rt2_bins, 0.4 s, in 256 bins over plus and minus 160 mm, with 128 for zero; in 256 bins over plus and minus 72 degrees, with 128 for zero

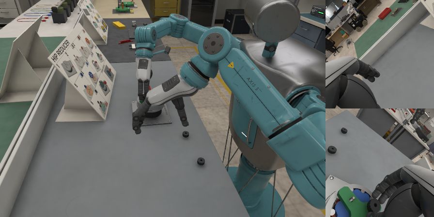R 549 -86 949, 0 0 -100, 30 95 0, 26, tips 15 26 124, 24 67 126, 6 68 126. L 540 232 1061, 1 0 -100, -100 0 -1, 96, tips 15 12 123, 21 -106 124, 4 -106 125. Base. Camera 620 642 1409, -16 -80 -58, -99 17 3

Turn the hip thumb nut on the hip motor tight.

0 128 128 128 128 128 213 186 128 128 128 128 128 128 128 128 128 128 128 128 128 128 128 0 128 128 128 128 128 128 128 128 128 128 128 128
